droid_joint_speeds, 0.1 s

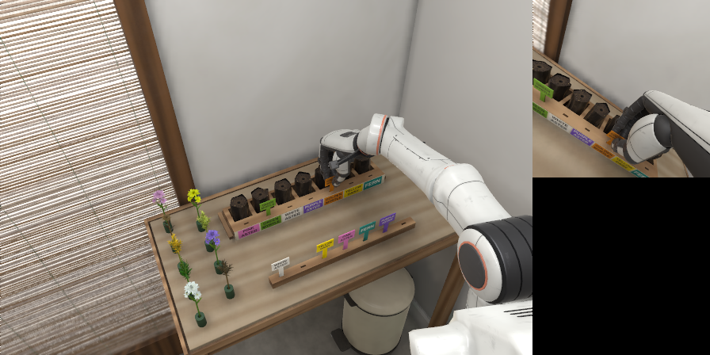R joints 10 6 103 11 36 -37, 686 -40 102, 9 2 -100, 99 9 10, 4, tips 22 53 176, 34 78 178, 9 79 178, -15 61 80, -31 59 73. Torso joints 341. Base. Camera -79 356 918, 70 -19 -68, -33 -94 -8

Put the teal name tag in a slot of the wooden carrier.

[0.01, -0.01, -0.01, -0.01, 0.03, -0.01, 0.94, 0.000, 0.000, 0.000, 0.000, 0.000, 0.000, 0.000, 0.000, 0.000, 0.010, -0.020, 0.020, 0.000, -0.020, 0.010, 0.000, 0.000, 0.000, 0.00]
